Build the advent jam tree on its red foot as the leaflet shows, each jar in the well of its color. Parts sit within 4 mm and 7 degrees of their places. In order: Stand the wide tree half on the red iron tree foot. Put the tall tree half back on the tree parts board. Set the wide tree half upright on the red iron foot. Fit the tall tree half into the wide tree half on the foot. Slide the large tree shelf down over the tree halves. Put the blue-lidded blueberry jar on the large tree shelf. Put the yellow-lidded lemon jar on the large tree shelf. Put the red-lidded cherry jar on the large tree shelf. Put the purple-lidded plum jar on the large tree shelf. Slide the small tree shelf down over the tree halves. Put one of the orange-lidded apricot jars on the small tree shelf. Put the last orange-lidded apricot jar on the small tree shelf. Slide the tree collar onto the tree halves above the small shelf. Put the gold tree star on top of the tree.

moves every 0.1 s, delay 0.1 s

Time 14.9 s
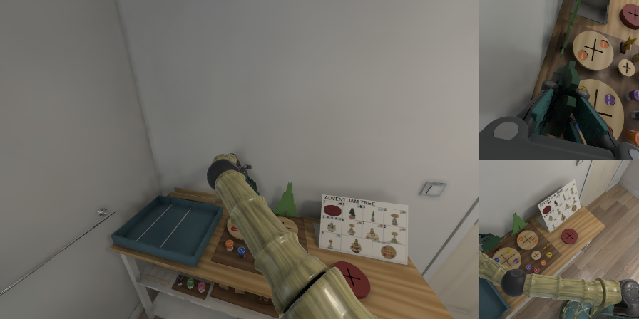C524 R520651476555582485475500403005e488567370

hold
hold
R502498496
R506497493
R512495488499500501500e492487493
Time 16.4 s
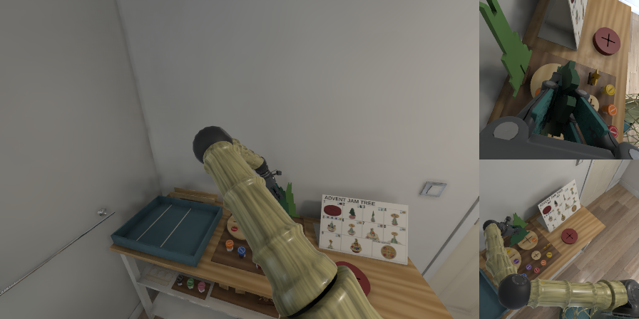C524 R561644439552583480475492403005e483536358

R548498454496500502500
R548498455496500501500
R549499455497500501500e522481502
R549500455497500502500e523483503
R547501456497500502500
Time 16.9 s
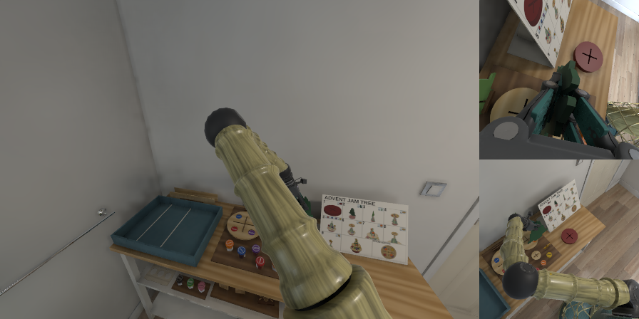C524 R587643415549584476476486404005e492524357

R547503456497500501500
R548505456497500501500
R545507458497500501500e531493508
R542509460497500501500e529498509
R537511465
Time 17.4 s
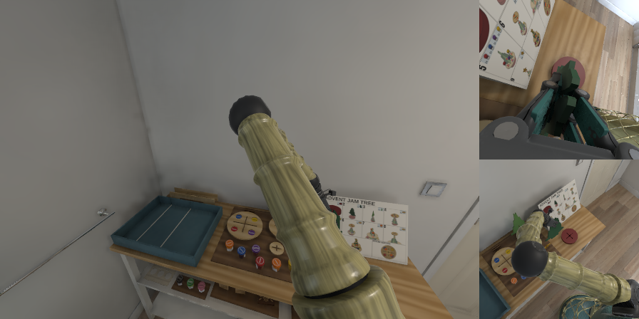C524 R612646392546584472477481405005e508517361

R532510471499500500500
R526509475499500500500
R522508479499500500500
R518508481
R516507484e515503505
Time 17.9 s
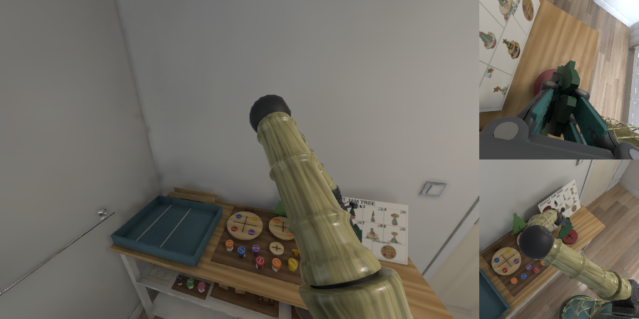C524 R628652377546584470477479405005e523516365

R513505487500500500500e512503504
R511504489e511503504
R508503492e509501502
R506503494e507502502
R503501495e504502501
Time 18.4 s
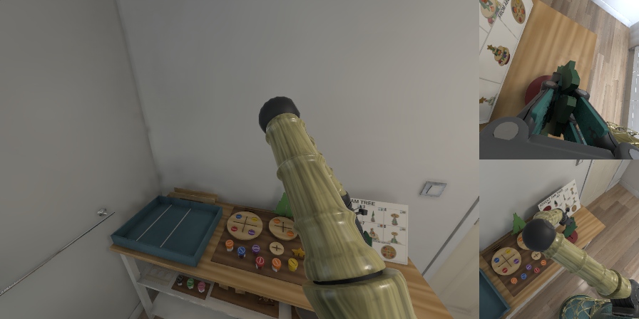C524 R634655372546584470477479405005e530517367

R501500497
R500500499
hold
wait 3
R499500499
R499501499
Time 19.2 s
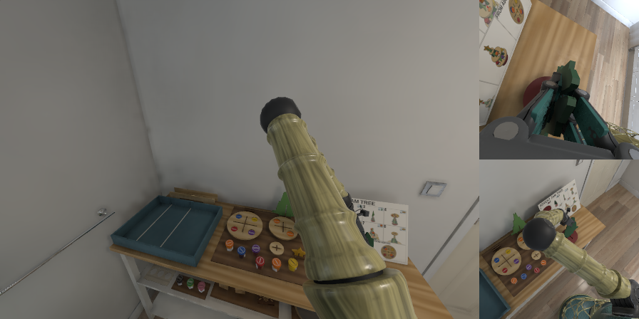C524 R635656371546584470477478405005e531518367

R500503499
R500504500
R500505500
R500503501
R502501501501500500500
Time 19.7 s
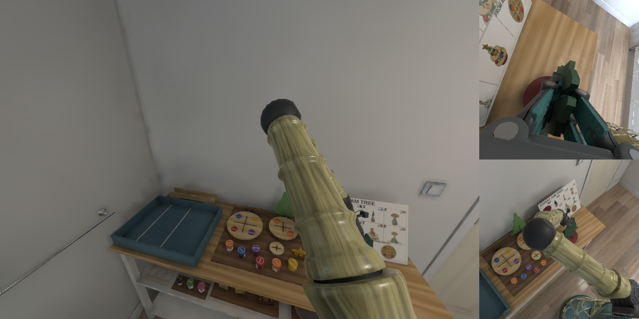C524 R635658371546584470477478405005e532519368

R502500500503500500500
R500499497503500499500
R499498495504500499500
R498498495504500499500
R498500494504500500500
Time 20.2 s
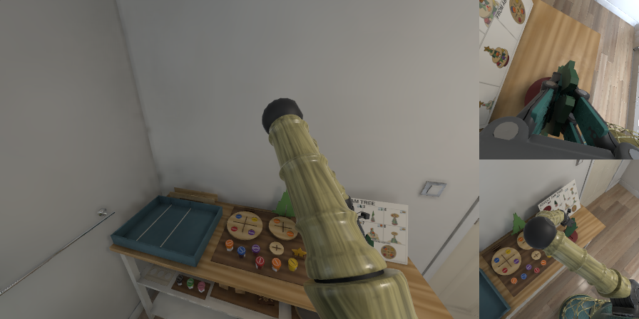C524 R636658370547584473476483404006e533518367

R499500493503500499500
R499500494503500499500
R498500494503500499500
R499500494503500500500
R499500494503500500500
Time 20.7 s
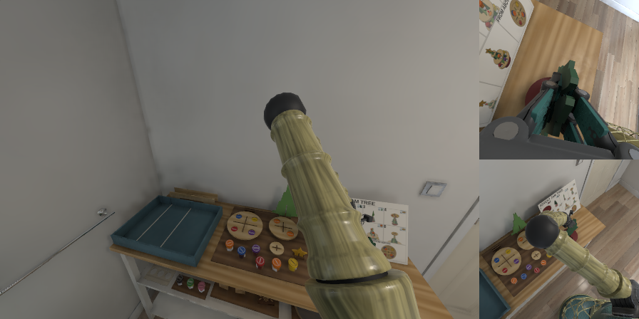C524 R635658368548585479476490403005e534515366

R499500494503500500500
R499500494503500499500
R498501494503500499500
R498502495502500499500
R498503496502500499500
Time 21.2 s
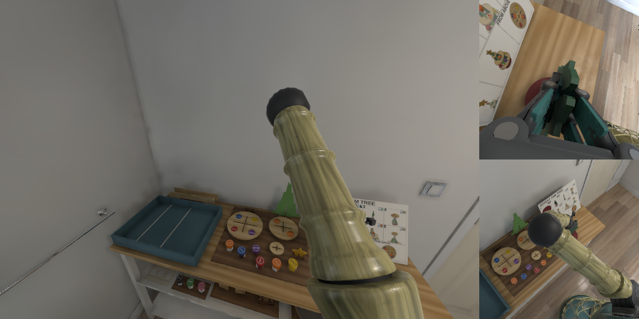C524 R635658365550586485476496403005e535512364

R498504496
R498505497500501499500
R497507499500501499500
R500500501500500500500
hold
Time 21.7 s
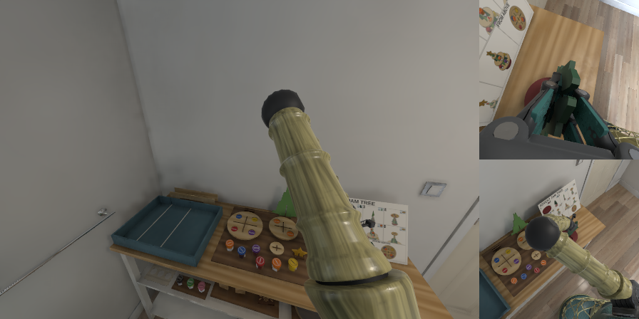C524 R633658364552584486475499403005e531514365

R503500500
hold
hold
hold
R500498500
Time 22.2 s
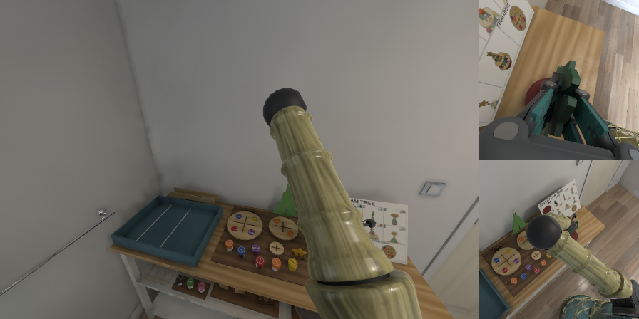C524 R634658363552585487476499403005e533512364

R500497500
R501495503498500502500
R501494506495500502500
R501496510492500502500
R501498512491500503500
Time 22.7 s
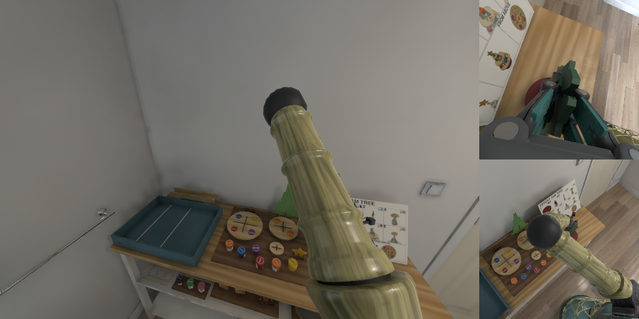C524 R634656365550585483476495403005e532512364

R502499512491500503500
R503499510492500503500
R502499507494500502500
R500499504496500501500
R499499502
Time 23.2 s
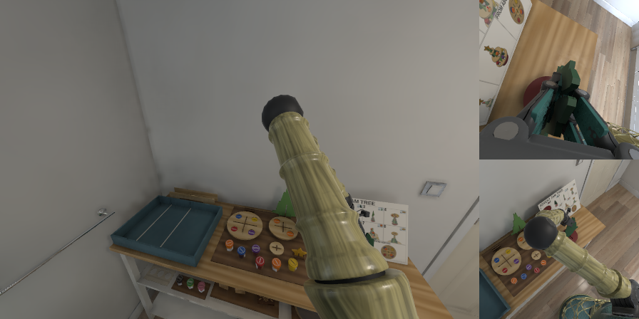C524 R635656370546584470477479405005e532517367

hold
hold
hold
R499500499
R499501499
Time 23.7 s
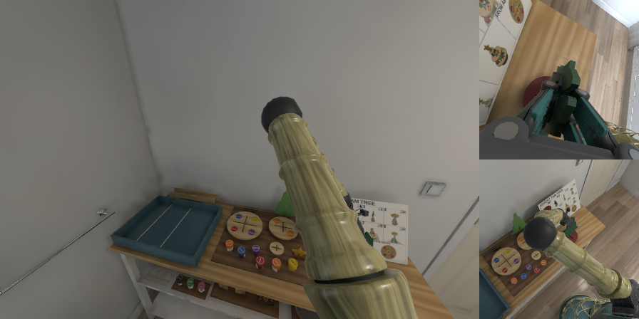C524 R635656371546583469477478405005e532517367

R500502499
R500503499
R500504500500499500500
R499504500
R500503500
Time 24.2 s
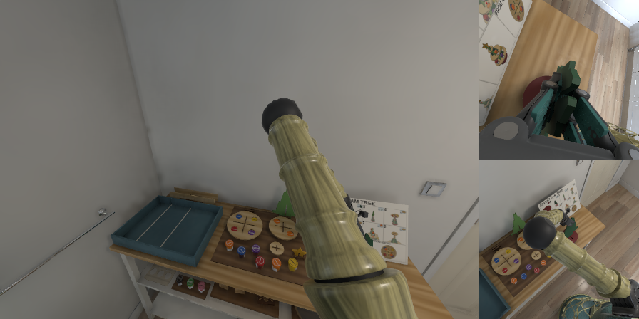C524 R635658371546583469478477405005e532519368

R502502501502500500500
R502500500503500500500
R500499497503500500500
R499499495504500499500
R498499495504500499500
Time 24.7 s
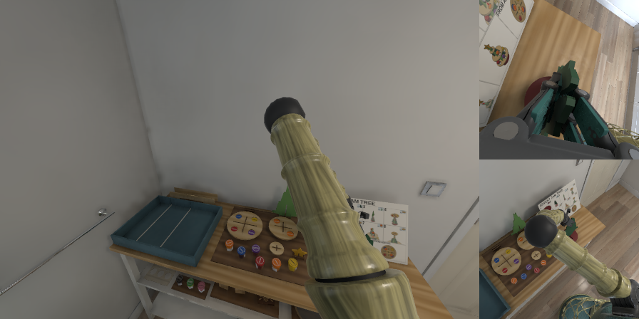C524 R636659371546585473478481404005e534518368

R498499495504500499500
R499499494504500499500
R499498494503500499500
R498498494503500499500
R498499495503500499500
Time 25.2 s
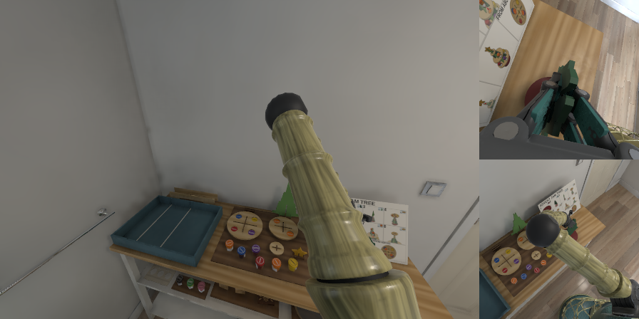C524 R635658368548585478477488403005e535515366

R498499494503500499500
R498499494503500500500
R499499494503500500500
R499499494503500499500
R498500494503500499500
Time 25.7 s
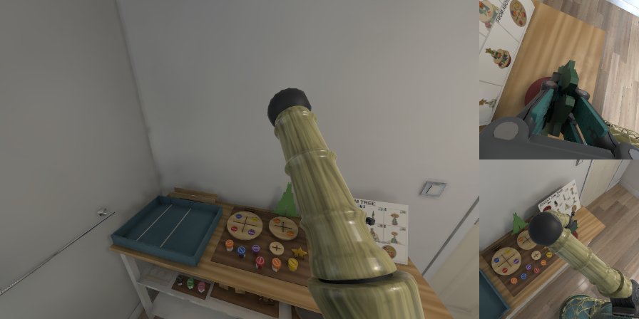C524 R635658365549586484477494403005e536512364

R497501496502500499500
R497503496501500499500
R497504497500500499500
R496506498500500498500
R500500500500500500500
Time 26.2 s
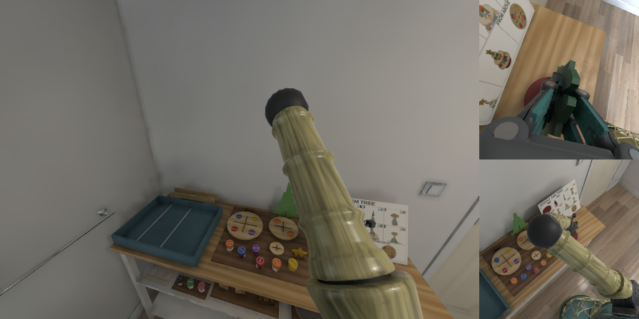C524 R634658364551585486477498403005e534512364

R502498501
hold
hold
hold
hold
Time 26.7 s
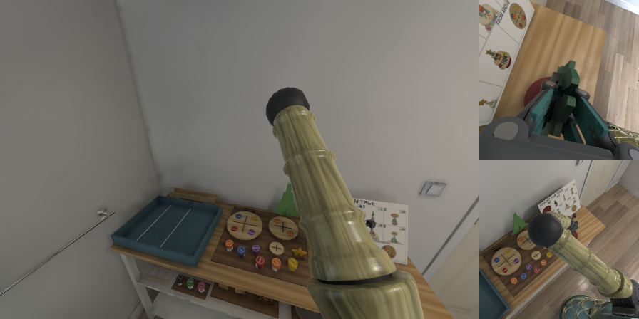C524 R634658364551585487477499403005e535512364

R500498500
R500495500
R500493502498500501500
R500492505496500501500
R501495508493500501500
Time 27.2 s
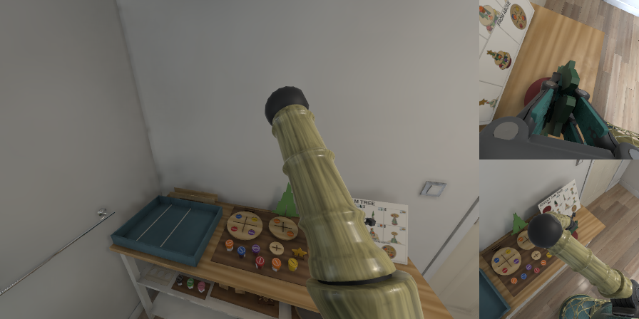C524 R634657364550585485477496403005e534511364

R502498511491501502500
R502499512491501503500
R502499511492501503500
R501499508494500502500
R500499505496500501500
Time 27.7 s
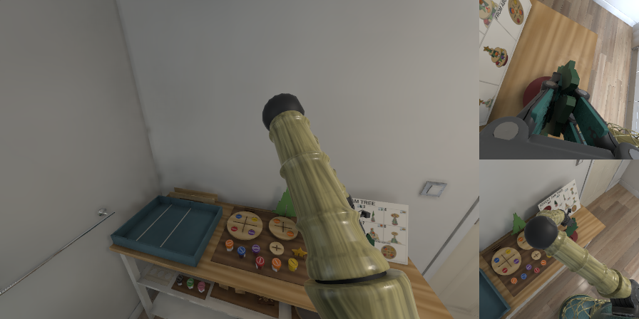C524 R635656370546584471476480405005e532515366

hold
hold
R500499499
hold
hold
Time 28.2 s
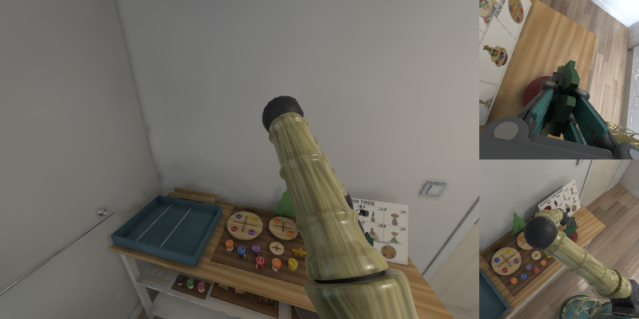C524 R635656371546583469477478405005e533517367

R499499500
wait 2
R500501499
R500503499
R500504499
R500504500
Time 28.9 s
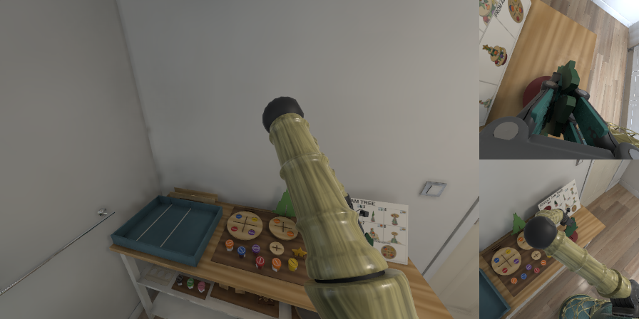C524 R635657371546583469477478405005e533518367

R500504500501500500500
R501502501502500500500
R502501501503500499500
R501500498503501499500
R499500495503500499500
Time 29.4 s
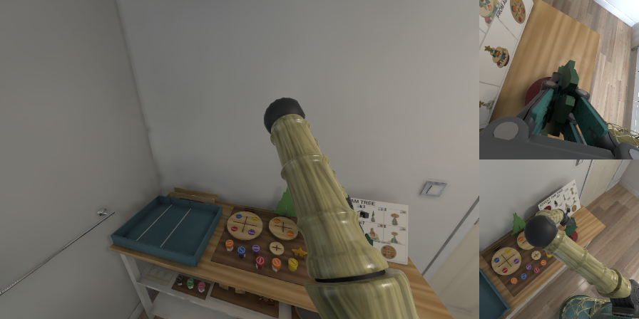C524 R636658371546584471476480405005e534518368

R499500494503500499500
R499500494504500499500
R499500494504500500500
R499500494503500500500
R499501494503500499500
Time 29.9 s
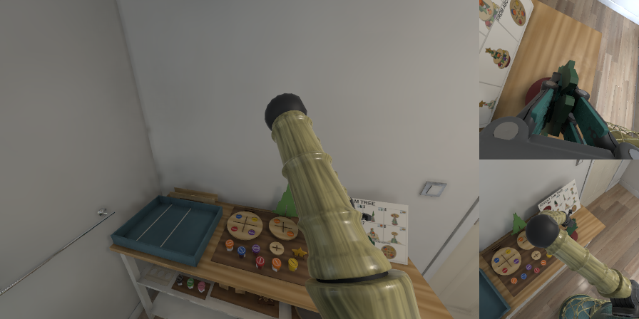C524 R635658369547585477476487404005e534515366

R498501494503500499500
R499501494504500499500
R499501494504500500500
R500501494503500500500
R499501494503500500500
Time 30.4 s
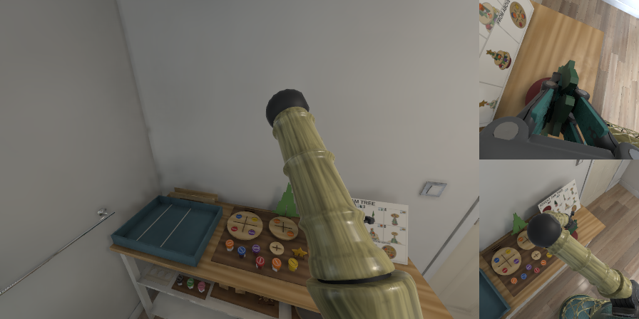C524 R635658366549585482476494403005e535513365

R499502494503501499500
R498503495502500499500
R498505496501500499500
R498506496501500499500
R501500501500500501500
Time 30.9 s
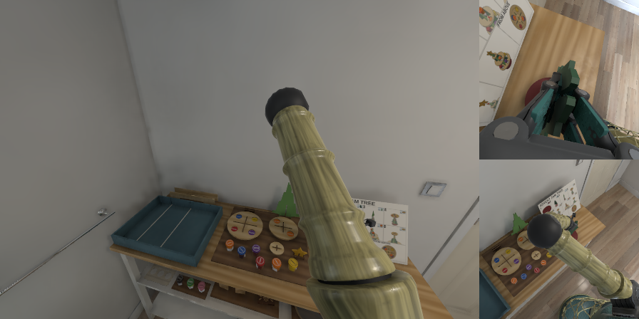C524 R634658364551585486476498403005e534512364

hold
hold
hold
R499500499500500499500
hold
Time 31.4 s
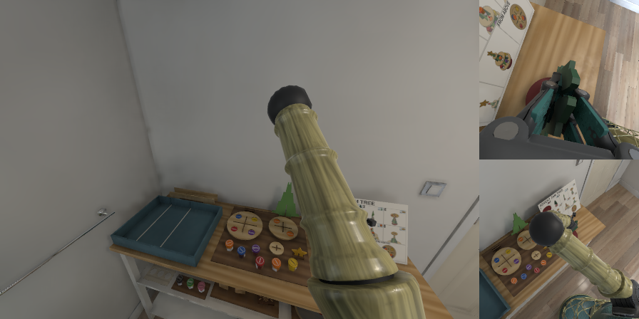C524 R634658364550586486476498403005e535511363

hold
R500499499
R500497500499500500500
R500495503497500500500
R500495507495500501500
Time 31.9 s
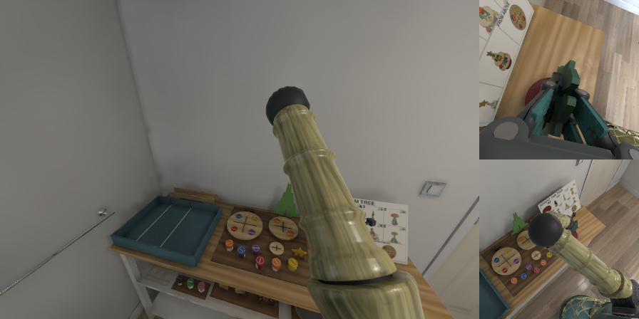C524 R634657364550585485476497403005e534511363

R500497509493500502500
R501498510491500502500
R502499510491500502500
R501499509493500502500
R500499506495499501500
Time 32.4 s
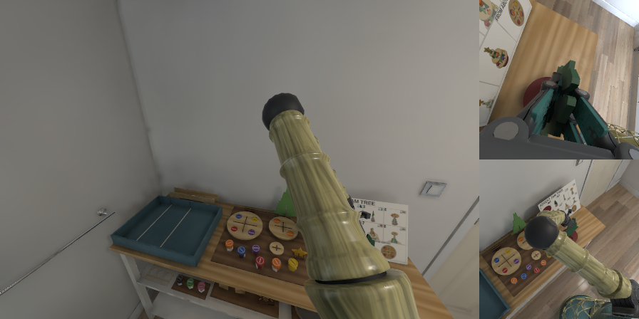C524 R635656369547584472476482405005e532515366

R500498503497499501500
hold
hold
hold
R499500500
hold
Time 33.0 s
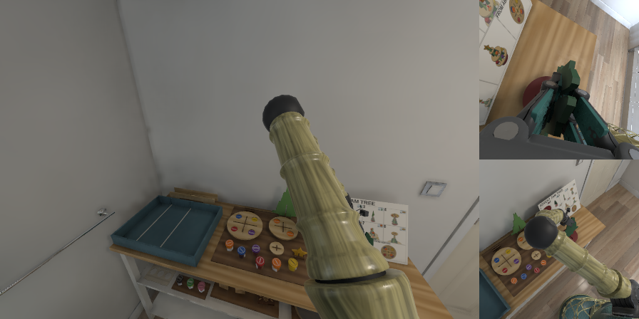C524 R635656371546583470477478405005e533516367

R500501500
R500503500
R500504500
R500504500
R500504500500501500500
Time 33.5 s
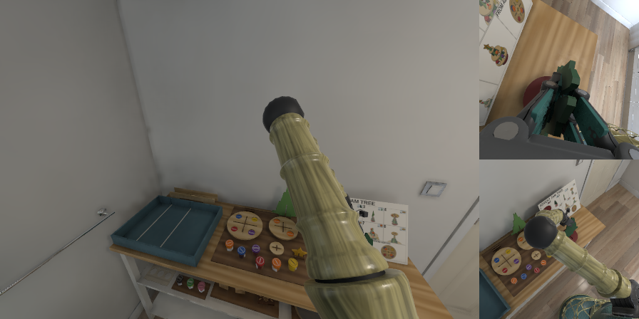C524 R635657371546583470477478405005e533518367

R501503501
R502502501501500500500
R501501499503500499500
R499499496504500499500
R498498495504500499500
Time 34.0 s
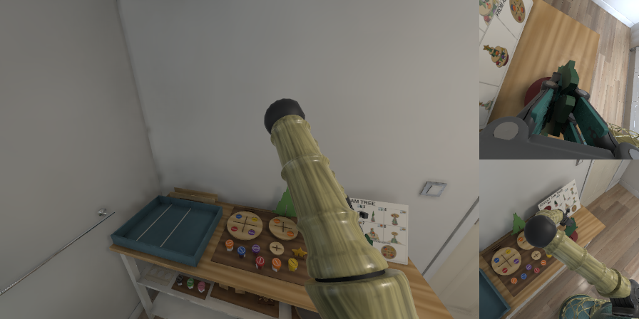C524 R636659371546584471476480405005e534519368

R498498495504500499500
R499499495504500499500
R499499494504500499500
R499499495504500499500
R499499494504500499500
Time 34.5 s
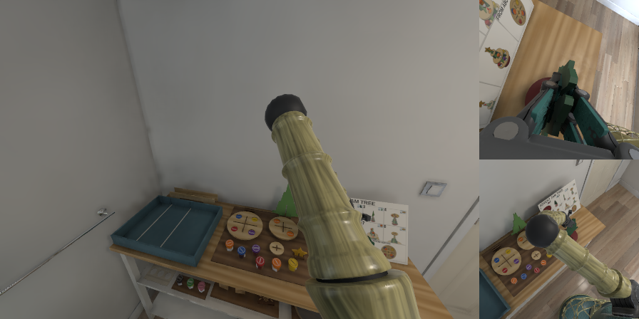C524 R635659369548585477476487404005e535516366

R498500495503500499500
R498500495503500499500
R499500494503500499500
R499500494503500499500
R499501495503500499500
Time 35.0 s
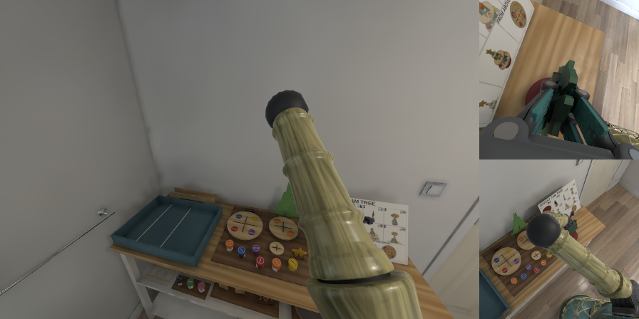C524 R635658366550585482476494403005e535513365

R498502495502500499500
R498502496502500499500
R497502496501500498500
R496502497500500497500
R496503499500500497500
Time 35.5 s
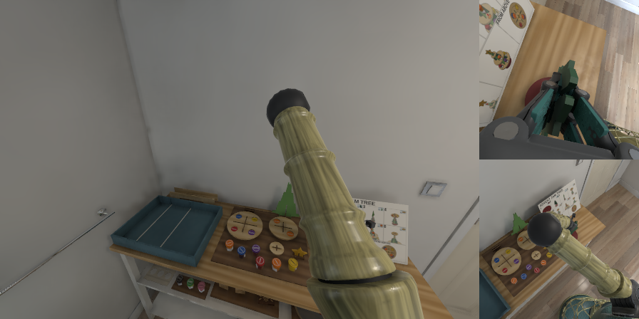C524 R634660364551585486476498403005e535513365

R496503501499500497500
R496503501499501497500
R496503500
R496503500499500498500
hold
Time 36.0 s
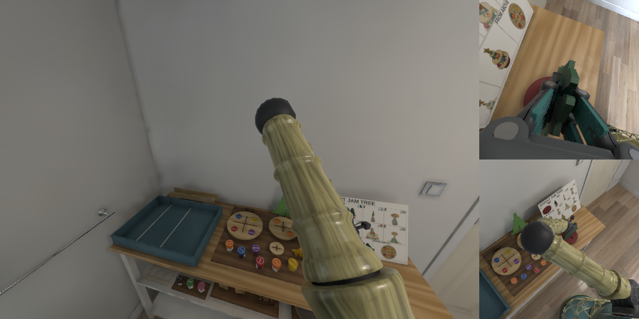C524 R632662364555582485475499403005e527519367

R499501499
R500501499500500500500
hold
hold
R499499500
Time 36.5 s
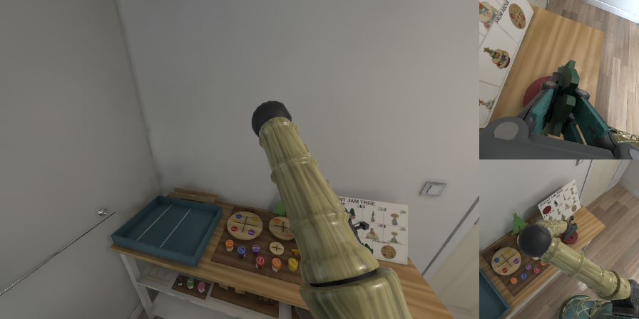C524 R631662364556582485475499403005e525520368

hold
hold
hold
R500500499500500500522
hold
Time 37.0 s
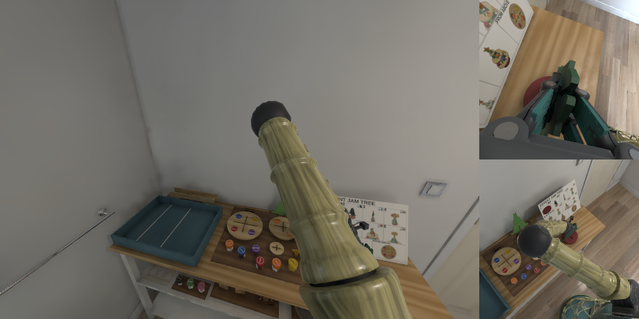C524 R631662364556581485475499403005e524520367

hold
hold
hold
hold
R499499500
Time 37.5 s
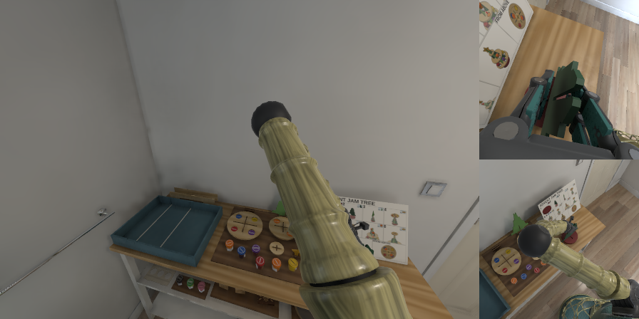C524 R631662364556581484475498403028e525521367

R499498500
R498495500
R497490500
R496484500
R494480500
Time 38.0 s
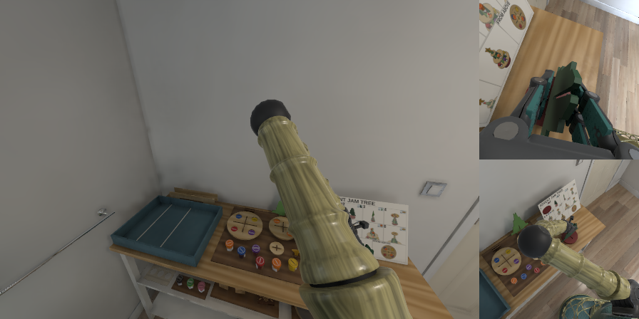C524 R631660364556581485475498403028e524519366

R493477500
R492472501
R491467502
R491465502
R491467502
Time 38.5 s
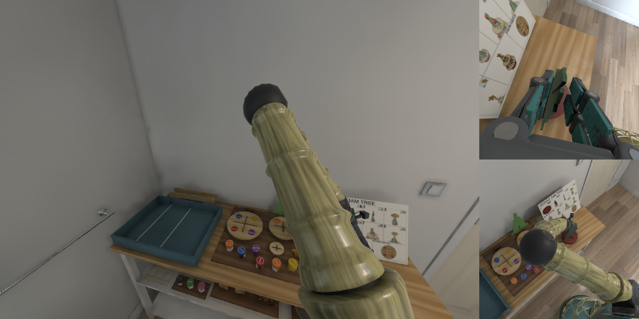C524 R627646365556581485476499403028e517508358

R494475501
R496484501e490493491
R498493501
hold
hold
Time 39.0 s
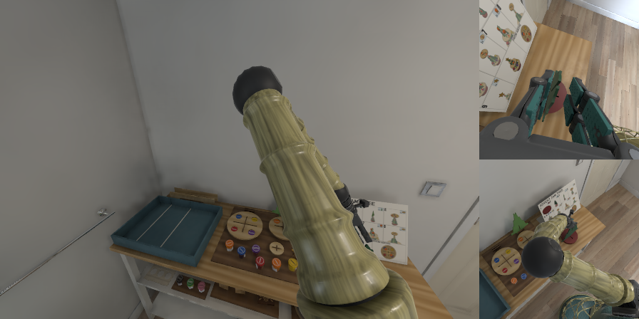C524 R624635366556581485476499403028e512501350

hold
hold
R500500499
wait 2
R498497503
R494493508
R489487517
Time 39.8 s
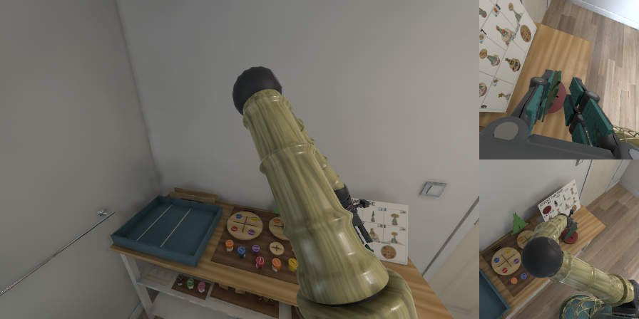C524 R624635366556581485476498403028e512501350

R484481525500500500508
R477477534
R472475542e474502488
R469477547e473506491
R467481550e477509496
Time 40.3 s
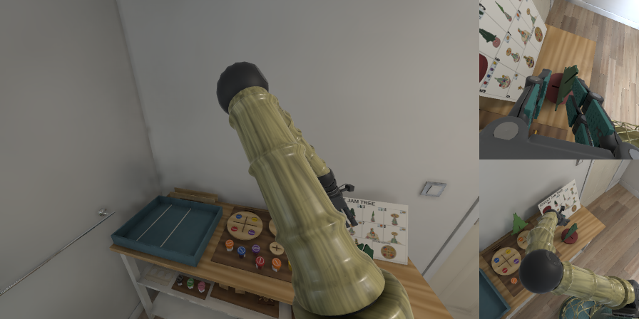C524 R614624381556581484476498403036e501500345

R466486553501501500500e482511500
R466491554e485515504
R466496553e488518508
R466499554e491520511
R466500553e493521513
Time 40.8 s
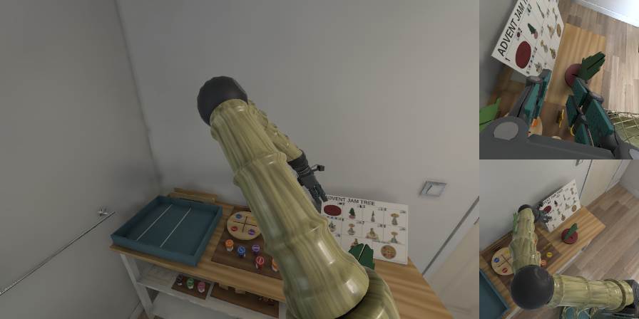C524 R596618410556581484475499403036e491508346

R466500554e495522514
R466502554e498524516
R466505553e502526518
R467512553e503530520
R468519550501500501500e505534522
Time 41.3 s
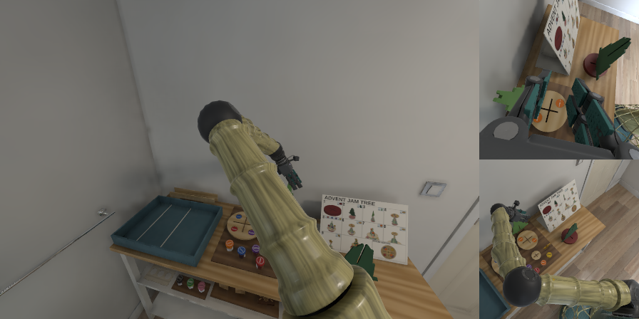C524 R577618439556581484474498403036e489521354

R471531546e506539523
R476540540e507543523
R481548532
R487551523
R492548514
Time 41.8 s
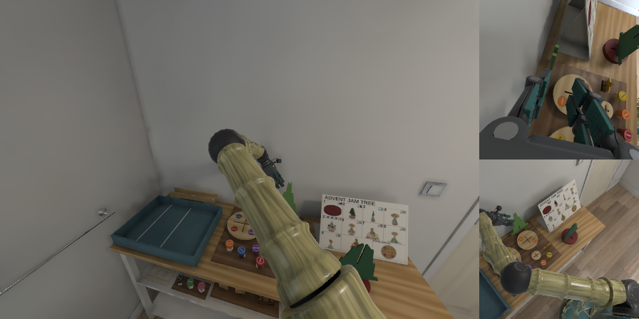C524 R562636462555582483474498403036e493542366

R495543508
R497537504e501526507
R499531502e500522505
R500523500e500515503
R500516500
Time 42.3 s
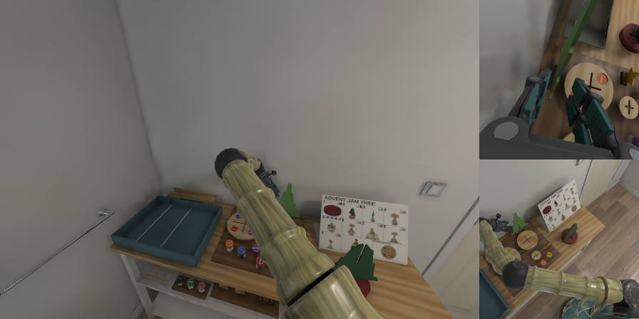C524 R559658466555582484474498403036e495559372

R500509499
R500505499
hold
R500500500
hold
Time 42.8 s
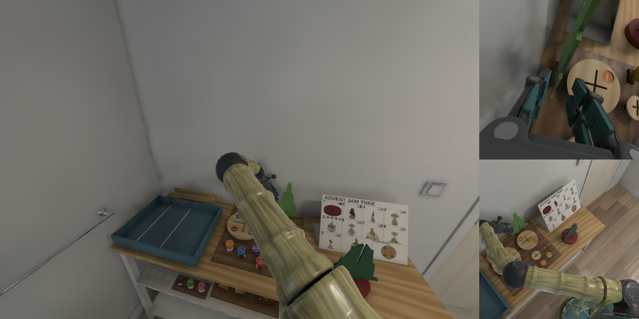C524 R559663466555582484474499403036e495562373

hold
R502503499
R504508498
R508516497501500500500
R511521496
R512522496
